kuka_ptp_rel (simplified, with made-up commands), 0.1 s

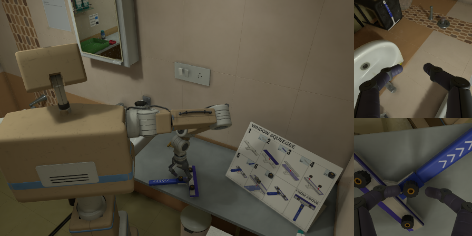R joints 66 82 -115 127 -48 -31 77, 158 -416 25, 0 0 -100, 68 73 0, 37, tips 0 -27 130, 0 26 130. L joints 19 46 -37 139 8 -86 -104, 452 286 271, 86 9 -51, 42 46 78, 35, tips 0 26 146, 0 -25 146. Torso joints 605. Base. Camera -799 -300 1076, 82 -9 -57, -11 -99 -1

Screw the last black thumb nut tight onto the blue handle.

R: PTP_REL {A1 -0.41, A2 0.03, A3 0.39, A4 -0.03, A5 0.01, A6 0.03, A7 -11.39}
R: GRIP(37.5)
L: GRIP(35.0)
